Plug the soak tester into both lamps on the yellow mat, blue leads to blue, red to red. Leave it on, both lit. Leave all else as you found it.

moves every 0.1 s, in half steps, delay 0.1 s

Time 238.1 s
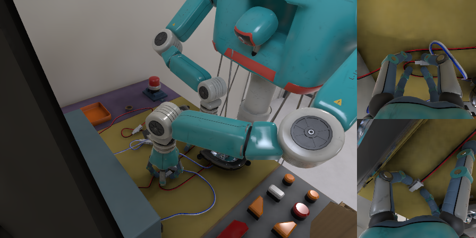C539 R530635385500600500431500572026t500480611i595500610m500520611r405500610e493570446 L497632340500600500506500600031t500522623i522500623m500478623r478500623e563563313

R500498500
L500498500
hold
Lr499500500
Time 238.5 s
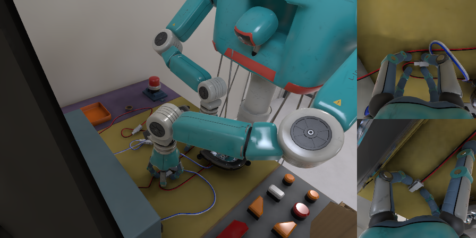C539 R530635385500600500430500572026t500480611i595500610m500520611r405500610e493570446 L497632340500600500506500600031t500522623i522500623m500478623r478500623e563563314

hold
R499498498 L500498500
R497500497t500504500m500496500 L497498500t500495500i496500500m500505500r504500500
Rt500505500m500495500 Lt500488500i488500500m500512500r512500500
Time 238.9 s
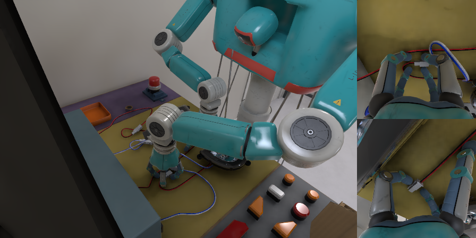C539 R530635385500600500431500572025t500481611i595500610m500519611r405500610e493570445 L497632340500600500506500600030t500521623i522500623m500478623r477500623e562563314

Lt500496498i494500498m500506498r507500498
Rt500504500m500495500 L500498500t500492496i487500494m500513494r514500494
Rt500503500m500495500 Lt500491494i486500492m500514492r516500491
Rt500504500 Lm500511494
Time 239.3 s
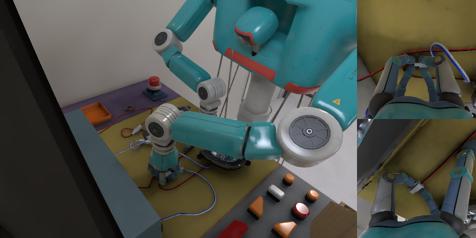C539 R530635384500600500431500572014t500486611i595500610m500514611r405500610e493570445 L496632340500600500506500600012t500515622i511500620m500489620r484500622e562563314

Rt500504500m500495500 Lt500491496i492500496
Rt500501499i501500499m500497498r499500499 Lt500494498i497500499m500504499r509500497
Rt500503498i499500500m500493496r501500500
Rt500506496i496500503m500489493r504500503 Lm500504498r509500496
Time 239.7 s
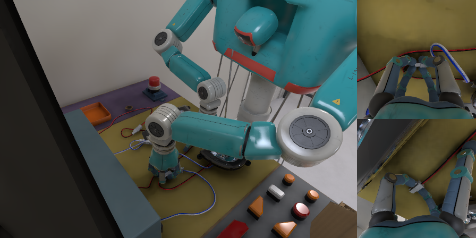C539 R530635384500600500431500572012t500488611i594500610m500513611r406500611e493570445 L496632340500600500506500600012t500515623i510500620m500490621r484500623e562563314

Ri494500505r506500504 Lt500493497i495500498r510500495
Ri493500505r506500505
Ri493500505r506500505
hold
